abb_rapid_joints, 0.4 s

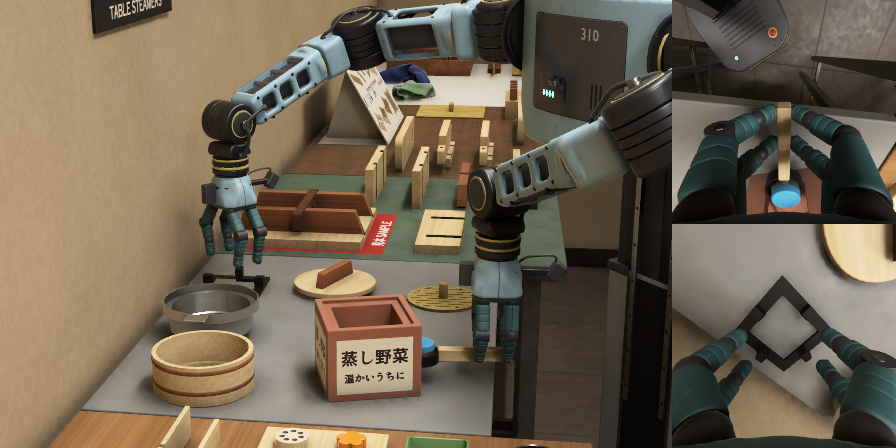R joints 79 67 -101 84 -92 68 98, 478 -421 915, 0 0 -100, -16 99 0, 70, tips 19 -43 131, 19 43 131, -19 43 131, -19 -43 131. L joints 86 34 -120 124 -113 65 155, 313 92 893, 0 -1 -100, 51 86 -1, 8, tips 19 12 130, 19 -12 131, -19 -12 131, -19 12 131. Torso joints 792. Base. Camera 1153 1245 1471, -44 -85 -27, -89 46 -1
T_ROB_R: MoveAbsJ [78.7,67.3,-100.7,83.8,-92.0,68.4,97.8], vmax, fine, tool0;
T_ROB_R: g_MoveTo 69.9;
T_ROB_R: Set_thumb [18.6,-43.2,130.6];
T_ROB_R: Set_index [18.6,42.9,130.7];
T_ROB_R: Set_middle [-18.6,42.8,130.7];
T_ROB_R: Set_ring [-18.6,-42.9,130.8];
T_ROB_L: MoveAbsJ [85.7,34.0,-119.7,123.6,-112.7,65.4,155.0], vmax, fine, tool0;
T_ROB_L: g_MoveTo 7.6;
T_ROB_L: Set_thumb [18.6,11.5,130.3];
T_ROB_L: Set_index [18.6,-12.3,130.7];
T_ROB_L: Set_middle [-18.6,-12.0,130.8];
T_ROB_L: Set_ring [-18.6,12.0,130.6];
Set_torso [791.7];
Set_base [0.0,0.0,0.0];

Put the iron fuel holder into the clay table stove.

T_ROB_R: MoveAbsJ [78.7,67.3,-100.7,83.9,-92.0,68.4,97.8], vmax, fine, tool0;
T_ROB_R: g_MoveTo 70.0;
T_ROB_R: Set_thumb [18.6,-42.9,130.4];
T_ROB_R: Set_index [18.6,43.2,130.7];
T_ROB_R: Set_middle [-18.6,43.2,130.7];
T_ROB_R: Set_ring [-18.6,-43.2,130.5];
T_ROB_L: MoveAbsJ [83.6,27.6,-114.6,112.4,-107.6,66.4,158.6], vmax, fine, tool0;
T_ROB_L: g_MoveTo 0.0;
T_ROB_L: Set_thumb [18.6,-5.4,122.3];
T_ROB_L: Set_index [18.6,14.7,115.6];
T_ROB_L: Set_middle [-18.6,13.4,116.4];
T_ROB_L: Set_ring [-18.6,-13.9,115.6];
Set_base [0.1,0.0,0.0];
